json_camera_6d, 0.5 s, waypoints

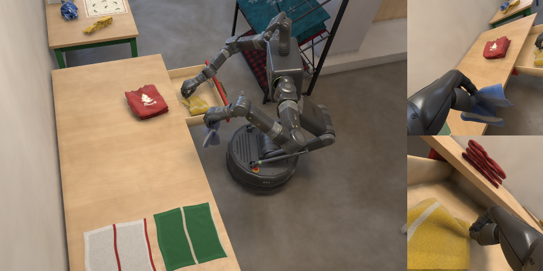R -109 -250 2352, -31 66 68, -87 8 -48, 0, tips 15 41 124, 21 51 126, 4 52 125, -13 53 122, -27 53 109. L 42 -64 1790, -19 57 80, 94 35 -3, 0, tips 14 -44 122, 16 -59 125, 4 -59 126, -12 -53 122, -28 -54 110. Base. Camera 2383, 6 -62 -78
{"right": {"position": [-0.109, -0.250, 2.352], "rotation": [0.374, 0.743, -0.554, -0.874, 0.082, -0.480], "gripper": 0.000, "thumb": [0.015, 0.041, 0.124], "index": [0.021, 0.051, 0.126], "middle": [0.004, 0.052, 0.125], "ring": [-0.013, 0.053, 0.122], "little": [-0.027, 0.053, 0.109]}, "left": {"position": [0.042, -0.064, 1.790], "rotation": [0.293, -0.743, 0.602, 0.938, 0.346, -0.029], "gripper": 0.000, "thumb": [0.014, -0.044, 0.122], "index": [0.016, -0.059, 0.125], "middle": [0.004, -0.059, 0.126], "ring": [-0.012, -0.053, 0.122], "little": [-0.028, -0.054, 0.110]}, "base": [0.000, 0.000, 0.000]}

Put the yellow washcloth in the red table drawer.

{"right": {"position": [-0.111, -0.252, 2.347], "rotation": [0.374, 0.744, -0.554, -0.874, 0.082, -0.480], "gripper": 0.014, "thumb": [0.015, 0.033, 0.125], "index": [0.021, 0.061, 0.125], "middle": [0.004, 0.061, 0.125], "ring": [-0.013, 0.062, 0.122], "little": [-0.027, 0.063, 0.109]}, "left": {"position": [0.042, -0.064, 1.790], "rotation": [0.293, -0.743, 0.601, 0.938, 0.346, -0.029], "gripper": 0.000, "thumb": [0.020, -0.073, 0.105], "index": [0.020, -0.037, 0.116], "middle": [0.005, -0.046, 0.120], "ring": [-0.012, -0.052, 0.122], "little": [-0.028, -0.054, 0.110]}, "base": [0.000, 0.000, 0.000]}
